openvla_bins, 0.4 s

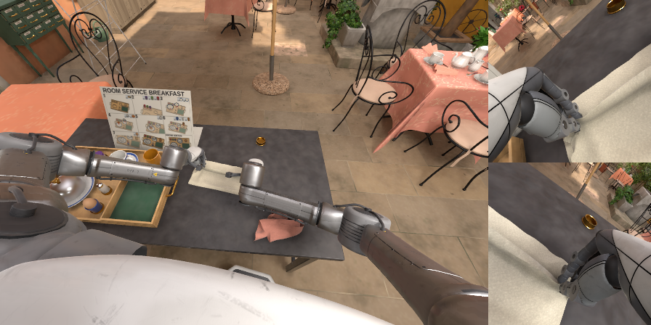R 33 66 852, -1 58 82, 20 -80 56, 0, tips 18 45 133, 26 56 135, 6 54 134, -11 47 60. L -205 16 887, 0 58 82, -27 79 -56, 0, tips 18 -45 134, 27 -55 135, 7 -53 135, -12 -46 60. Base. Head 14 54. Camera 1578, 0 -58 -81

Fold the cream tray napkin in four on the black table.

128 127 126 138 131 128 0 128 128 128 128 128 128 128 128 128 128 128 128 128 126 126 138 130 126 0 128 128 128 128 128 128 128 128 128 128 128 128 128 128 128 128 128
